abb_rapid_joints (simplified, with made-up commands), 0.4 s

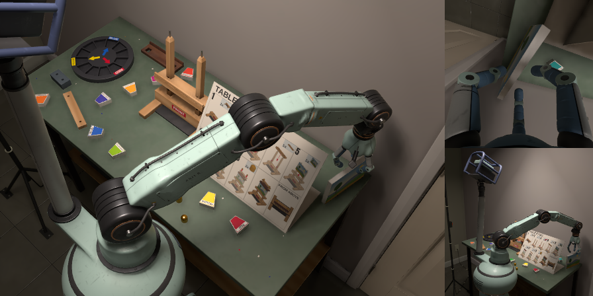R joints 26 54 54 3 67 -105, 596 -292 149, 1 0 -100, 20 98 0, 49, tips 0 -33 146, 28 16 147, -28 16 147. Torso joints 308. Base. Camera -232 -521 1304, 43 39 -81, 67 -74 0
MoveAbsJ [26.0,53.9,53.9,2.5,66.8,-105.2], v10, fine, tool0;
g_MoveTo 48.7;
Set_thumb [0.0,-32.7,146.2];
Set_index [27.9,15.9,146.6];
Set_middle [-27.9,16.0,146.6];
Set_torso [308.1];
Set_base [0.0,0.0,0.0];

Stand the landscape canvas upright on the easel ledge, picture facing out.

MoveAbsJ [25.7,56.0,53.9,2.3,65.3,-104.9], v80, fine, tool0;
g_MoveTo 48.9;
Set_thumb [0.0,-33.6,146.5];
Set_index [28.3,15.7,146.1];
Set_middle [-28.3,15.8,146.2];
Set_base [0.0,0.2,0.0];
